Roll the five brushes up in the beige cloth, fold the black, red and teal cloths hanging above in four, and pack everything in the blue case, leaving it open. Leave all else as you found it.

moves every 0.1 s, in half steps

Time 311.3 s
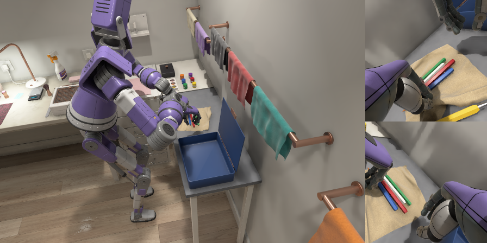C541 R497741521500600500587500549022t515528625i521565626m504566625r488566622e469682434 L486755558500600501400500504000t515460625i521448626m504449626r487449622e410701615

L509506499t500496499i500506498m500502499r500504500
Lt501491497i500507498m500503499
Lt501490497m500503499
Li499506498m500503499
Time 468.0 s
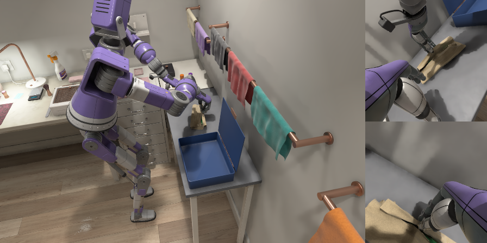C541 R517749557488599497599512502000t515539626i522550626m504549627r488547622e483682485 L472741586500600500404500528096t520509624i521395624m504393625r487391621e404660645

hold
L502500501t497493501i500508501m500505500r500505500
R498500499501498496500 L508498501499498502500t499487501i500514501m500511500r500510500
R496500501503496492500 L519498500501498504500t500486501i500514500m500513500r500511500
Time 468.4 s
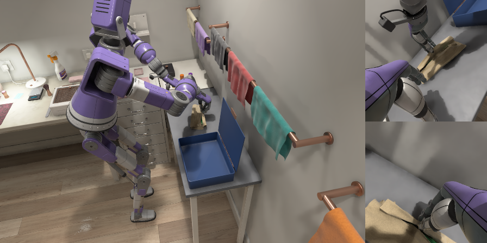C541 R517749557489599498599511502000t515539626i522550626m504549627r488547622e483682485 L473741587499600500404500527089t515506624i521403625m504399625r487399622e404660644

R494502500502492488500 L532498501499498508500t500491501i500512500m500513500r500511500
R490504498502490482500 L540496502498498512500i500513500m500513500r500511500
R488504498504488478500 L547496504498496512500t500497498i500513500m500512500r500511500
R488504498504488478500e498506482 L552494504498496512500t500492499i500512500m500512500r500512500
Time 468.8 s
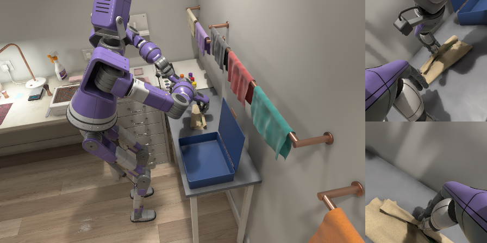C541 R515750557501600499600499509000t515539626i522550626m504549627r488547622e482683482 L480740587492600499404493525062t515495625i521421625m504417625r487414622e410663643

R489504500504488478500e499504485 L552494502499496515500t500490500i500510500m500512500r500512500
R490504498504490478500e496506488 L554496503499498515500t500488500i500504500m500510500r500512500
R490506498504490478500 L552498502497498514500t500489500i500503500m500504500r500505500
R490506498502492477500 L549498499498496512500t500498500i501500500m500499500r500505500
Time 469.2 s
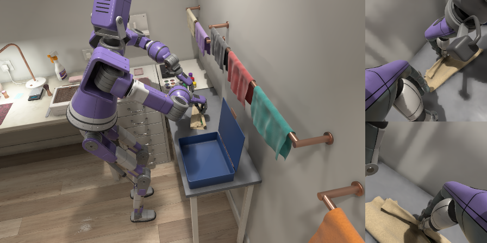C541 R514750557516599502597483516000t515539626i522550626m504549627r488547622e481685479 L491739587482598497404483524037t515482624i521429625m504429625r487427622e420667640

R487506500502492477500 L549502494500494511500t500498500i500504500m500502500
R490504498501494479500 L546506491501494509500t500498500i500501500
R490506498501492479500 L545508488499494508500t500495500
R490508498503494480500 L543510486499496508500i500501500m499500500
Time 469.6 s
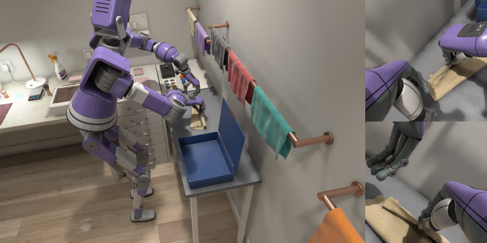C541 R513751557531595504592468521000t514539626i522550626m504549627r488547622e479687478 L500740586475597495405476520033t515479624i521431625m504431625r487430622e429671635

R490508498503494480500 L543510486501496509500t500499500i500499500e550512473
R494506498502496484500 L545510487501494509500t500499500i500499500
R496504499500496489500 L545510488502494507500t500499500i500499500
R497502501500498494500e501498504 L543510488502494507500m501500500
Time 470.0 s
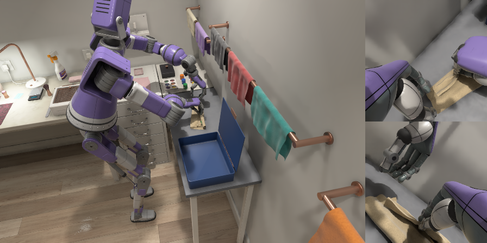C541 R511752557542591507587458524000t514539626i522550626m504549627r488547622e477690478 L509742583469595495406470516031t515477624i521430625m503430625r487430622e439674629

L538508490500494506500
R500500500501500498500 L531508490500496506500
L524506494501498504500
L515504495
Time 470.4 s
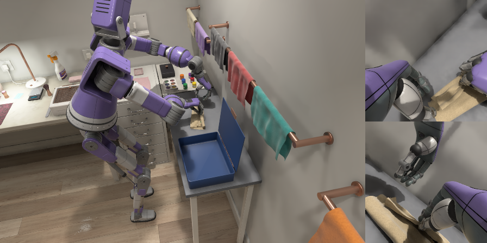C541 R511753557543590507587456524000t514539626i522550626m504549627r488547622e477689479 L515744581465593494407466514031t515476624i521430625m504430625r487430622e446675624

hold
hold
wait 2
Lt500499500r500501500
L503504499499498504500t500498500r500503500
